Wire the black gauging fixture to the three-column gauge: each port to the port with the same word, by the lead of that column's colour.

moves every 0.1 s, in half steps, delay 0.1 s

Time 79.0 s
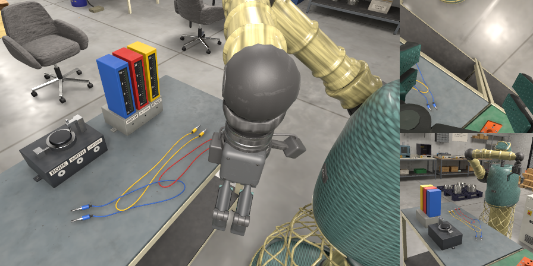C543 R519597313500600499476499403112e537547433

hold
B500500506
B500500521
R501500496 B500500538
B500500549
B500500549
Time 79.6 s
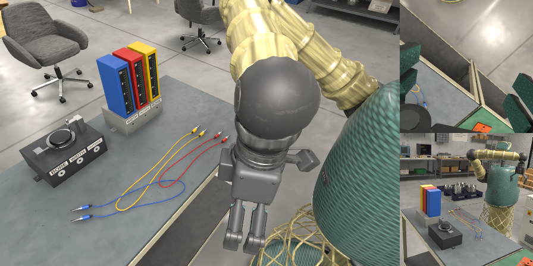C543 R523597303500600499483499401112e532547426

B500500539
B500500520
hold
R499500504
R499500502
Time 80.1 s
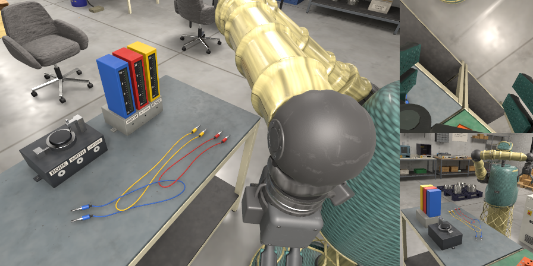C543 R529597292500600499493499400112e525547412

hold
hold
hold
R481510513500498500500
R460524527500496500494
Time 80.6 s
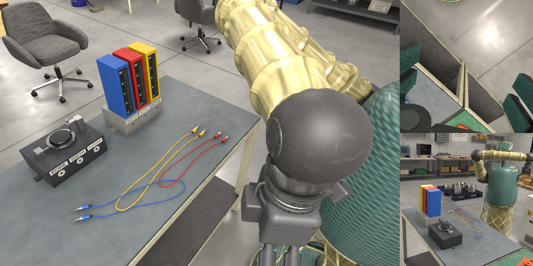C543 R528597292500600499493499400112e525547413

R436538543500494500500
R421548553499492502493
R415554558499490502500
R413554559502490501495
R410554560502490501500
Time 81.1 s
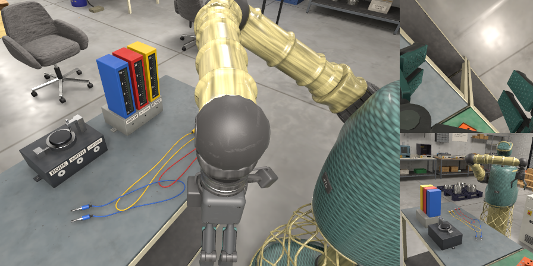C543 R508609305499600499500499400099e520557424

R410554560499490502496
R412554561499490502500
R412554561501490502495
R411554558501492502500
R411554558499492502496
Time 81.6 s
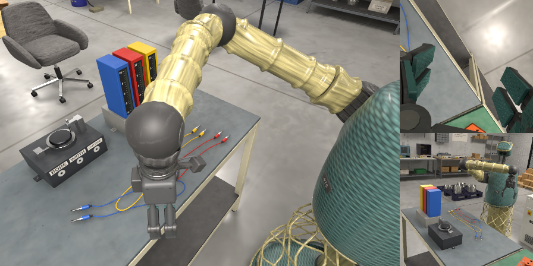C543 R483624322499600499510499401087e515571438

R410554560499490502500
R412552561501490504496
R411552558501490504500
R411552556501490502496
R411556558499490502500
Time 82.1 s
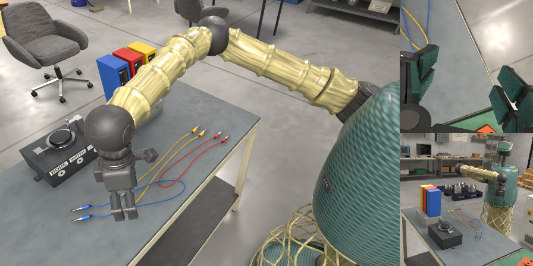C543 R459640339497600499519499402076e513583447

R413558559499492502497
R415562558499492502500
R417568552501492504500
R422574549501492504500
R426578549499492502500
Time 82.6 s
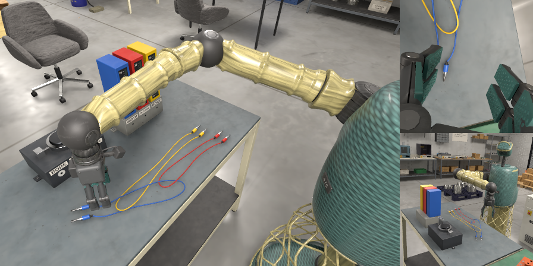C543 R435658355496600499528500404071e511595451

R432580544499492502500
R438578537501492504500
R454562526
R470542516499498502500
R485518508
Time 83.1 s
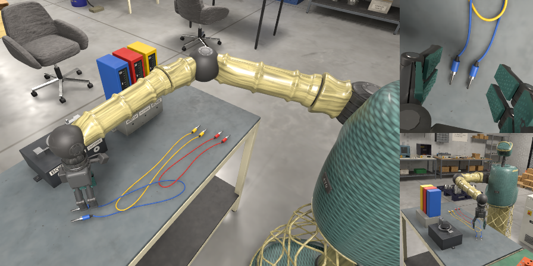C543 R419678366496600498533500406071e508607449

hold
hold
hold
hold
hold
R501500498
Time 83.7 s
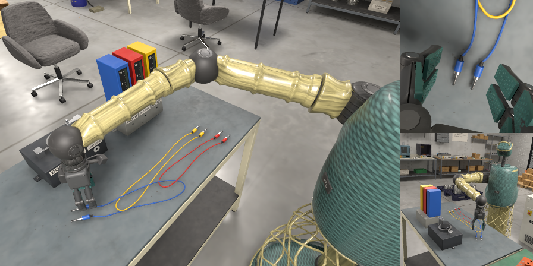C543 R418679366495600498534500406071e508609449

hold
R501500498
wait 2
R499520504500500500460
R497542510500498500460
R496554511500498500460
R498552508500500500471
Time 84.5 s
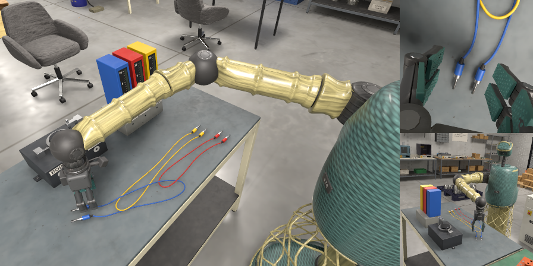C543 R417684367495600498534500406058e508611449

R499546504
R500538500
R500520500
R500506500
hold
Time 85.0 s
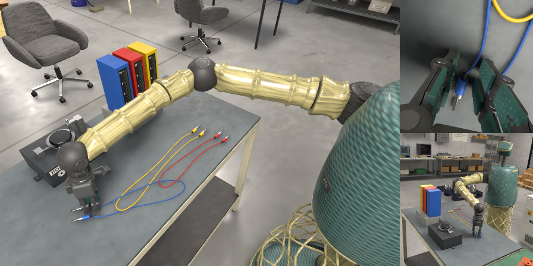C543 R417695368496600498534500406029e508617449

R502500499500500500471
hold
R500498500
hold
hold
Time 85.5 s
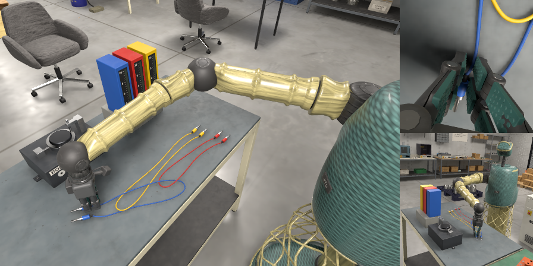C543 R417695368496600498534500406012e508617449

hold
R499478504499504502500
R499454510499512502500
R501440523500526500500
R503442532501538498500e509474524
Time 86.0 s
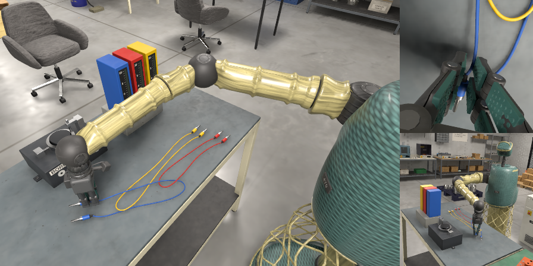C543 R417687371494600498524500403012e509612452

R505464539501546498500
R506488542500552500500
R506500542502552501500
R505500544502552499500
R506500542501552498500
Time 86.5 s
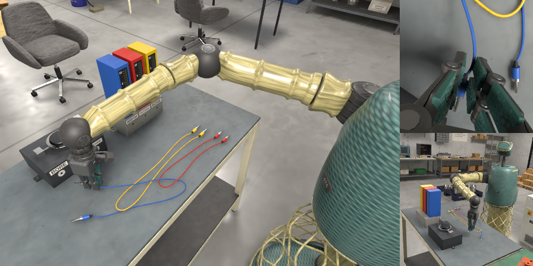C543 R418682382495600501477500403012e512609459

R504502541500550500500
R496504541500542500500
R484508537500534500500
R475512532500524500500
R473514525502514501500
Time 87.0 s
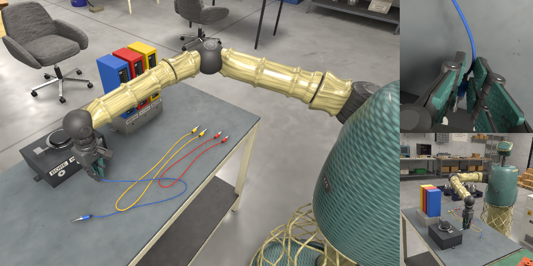C543 R415684393496600503443500418012e513609463

R483508514
hold
hold
hold
R500500500
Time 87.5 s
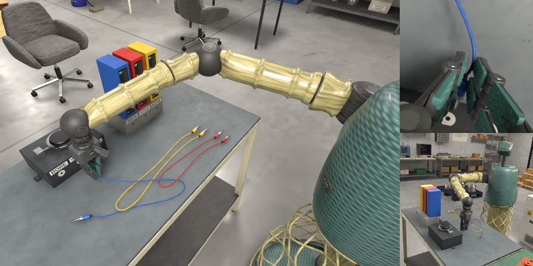C543 R413685395496600504441501419012e513610462

R496500505498502499500
R491500514497504497500
R489500515
R488500511
R489498507
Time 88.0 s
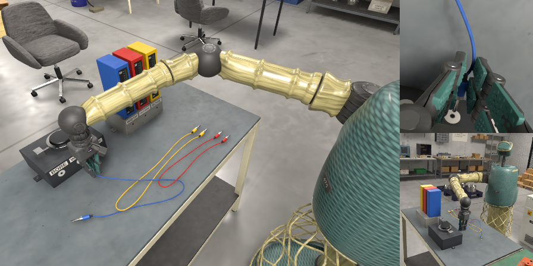C543 R411685398498600502440500420012e512611462

R489498509
R486500510
R487500509
R489498507
hold
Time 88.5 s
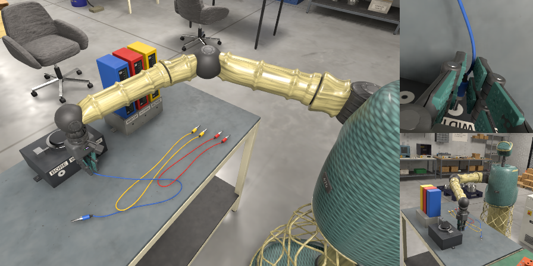C543 R408685400498600502440500420012e512611460

hold
hold
R493498504
R486498510
R481498513
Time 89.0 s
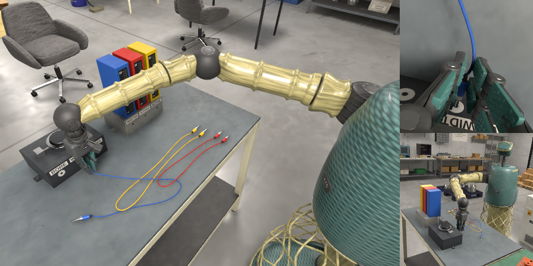C543 R407685401498600502440500420012e512612460

R479498514
R481498515
R478498516
R476498518
hold
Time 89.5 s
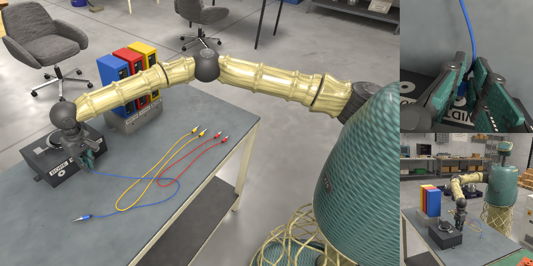C543 R404686403499600501440501420012e510613457

hold
R489498509
hold
hold
R489498509501502504500
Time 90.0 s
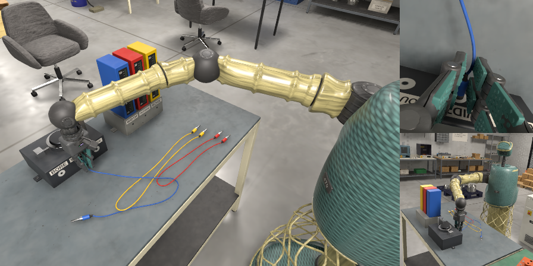C543 R403686404499600502440501420012e510613457

R486498510
hold
hold
R494498505
R502498501
R502498499
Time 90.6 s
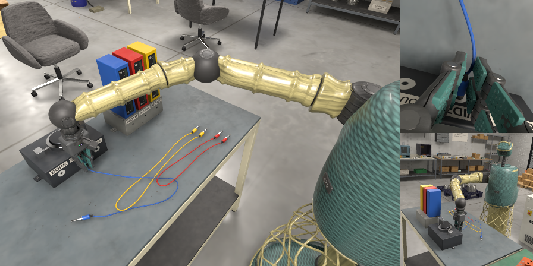C543 R403686404499600501439500421012e510613457

hold
R502496499
hold
R500498500500500500500
hold
hold
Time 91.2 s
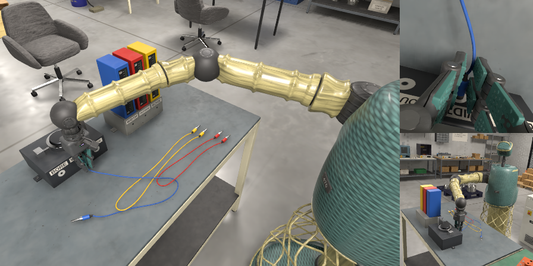C543 R403686404497600501440500420012e511613458

hold
R502498499500500500525
hold
hold
R500500500
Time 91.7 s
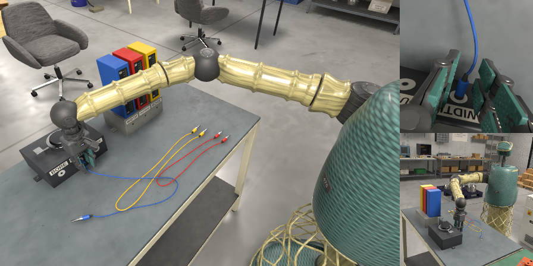C543 R403685404498600501440499420037e511613458

hold
hold
hold
R510474488502494501500
R520454475502484501524
R537456442502470501500
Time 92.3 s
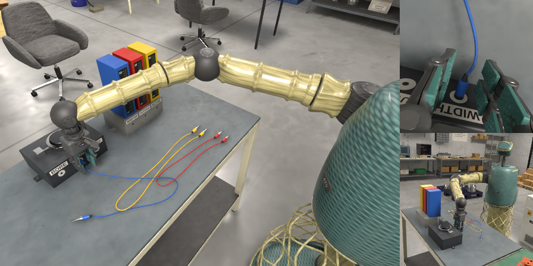C543 R404684403497600502441500419037e511611458

R550476413500458500532
R542490404500448500500
R529498413500444500500
R521504419500442500500
R515506423500442500500
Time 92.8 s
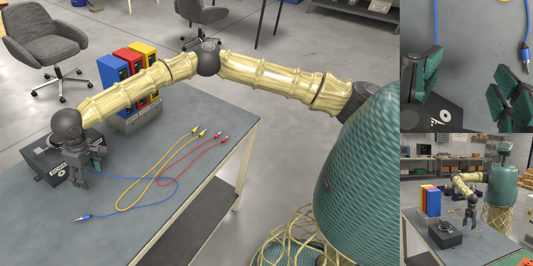C543 R414677382496600501478500402069e510607456

R517510424498444499500
R522514427498448499500
R520514441499460502500
R515510459499472502500
R509506478
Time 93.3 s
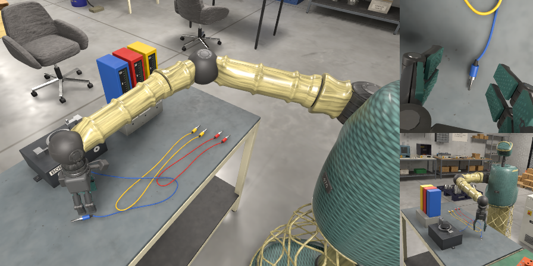C543 R419681361495600499530500405069e507609446

R504502493500496500500
hold
hold
hold
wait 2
R499500502
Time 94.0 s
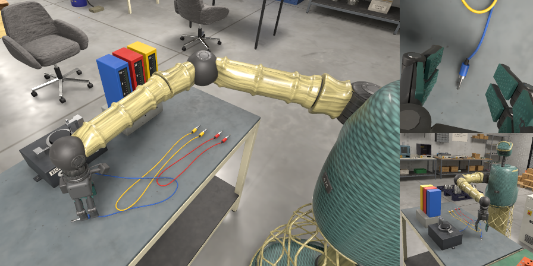C543 R420681360495600498534500406069e507609446

hold
hold
hold
R501518496500500500460
R502538494
R499548496
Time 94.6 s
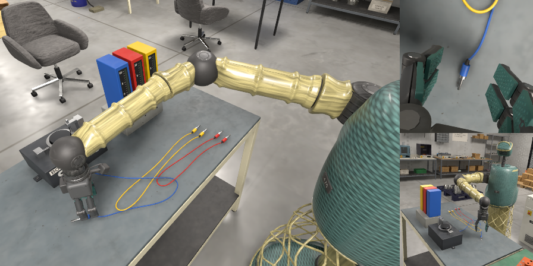C543 R420683360495600498534500406066e507610446

R499544498
R501538498
R502532501
R500518500
hold
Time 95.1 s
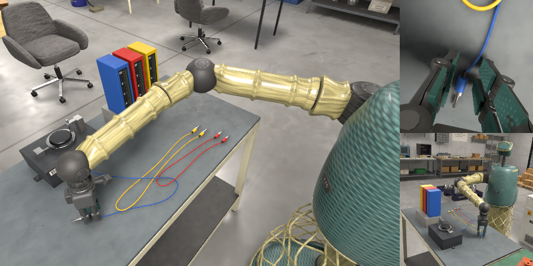C543 R420694359495600498534500406029e507616444

R500500500500500500470
hold
hold
hold
hold
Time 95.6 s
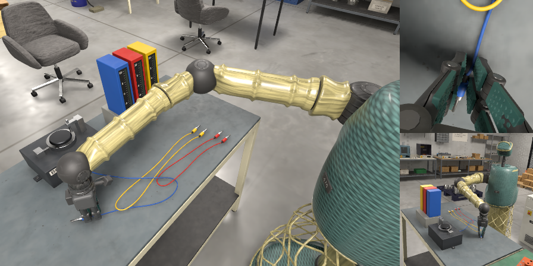C543 R420695359495600498534500406012e507616444

hold
R502476507500504500500
R505450516500508500500
R515426534500514500500
R525424554500522500500
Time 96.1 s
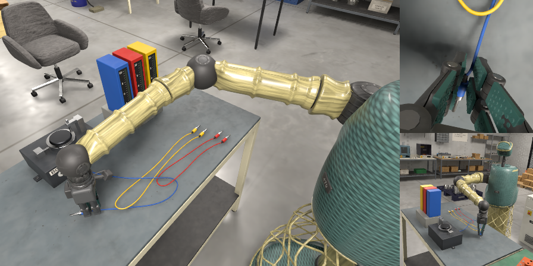C543 R422686363495600499528500404012e508611449

R534446580498526499500e532472587
R545478600499528498500
R547496611501530498500
R549500611501532498500
R550500610501534498500
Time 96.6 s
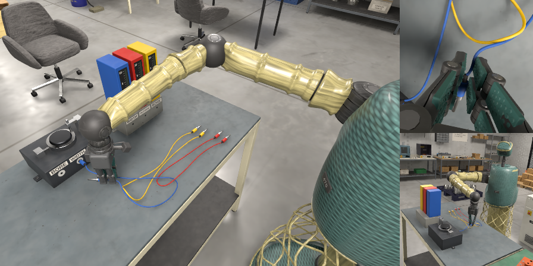C543 R432678387494600499504500400012e517605470

R548500609501534498500
R547502611501534498500e560504590
R549506611501536498500
R548508609501534498500
R548508609501532498500
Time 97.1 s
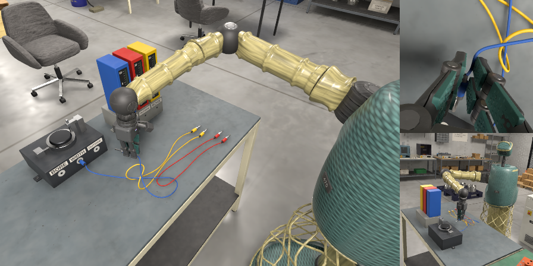C543 R445679417494600501471499404012e533604496

R547512606501530498500
R543514605500530500500
R528518592500526500500e556516551
R509518574501520498500
R489520551502516499500
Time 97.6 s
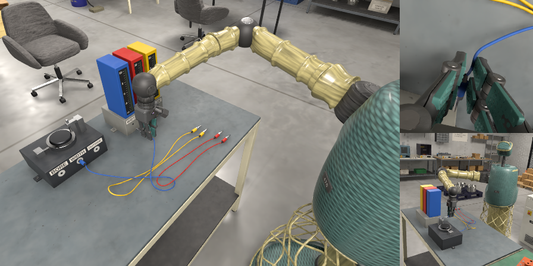C543 R455683445495600502446499416012e552606515

R477516533502510501500
R483508516502504501500
hold
hold
hold
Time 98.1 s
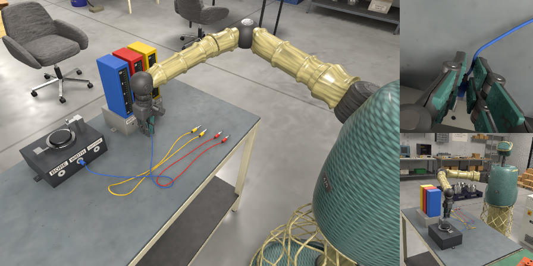C543 R452686452496600503441500419012e553608516

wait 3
R501498498
hold
hold
R492498500
R484496504
R484498505
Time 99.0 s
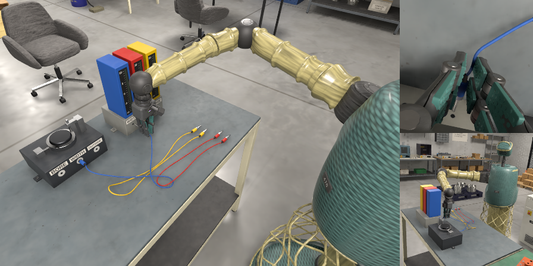C543 R450686452496600503441500419012e552607515

R488498507
R487498509
R487498509
hold
hold
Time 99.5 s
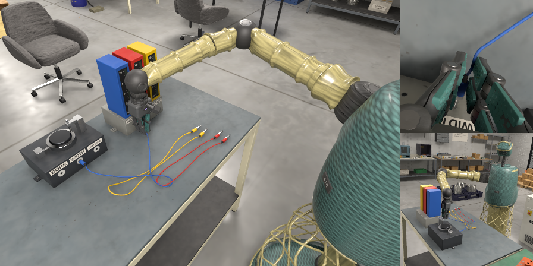C543 R447685454496600503441500419012e551607514

hold
R493500504501498502500
R484500510504498507500
R481500513505500510500
R481500513506500508500
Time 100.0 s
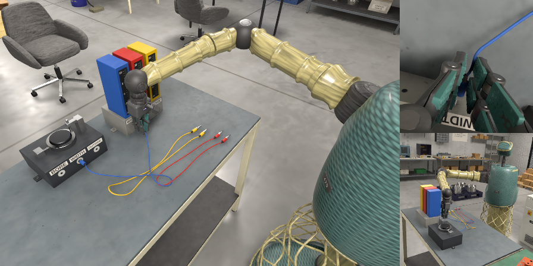C543 R445686455493600504441500419012e551608514

R479498514
R476498516505500506500
R482498511
R487498509503498505500
R487498509
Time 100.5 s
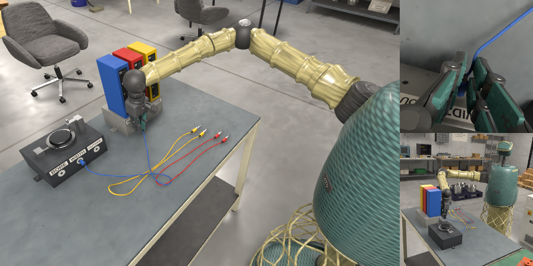C543 R443686457492599506441500419012e550607513

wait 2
R495498503
R501498498
hold
R501498496
hold
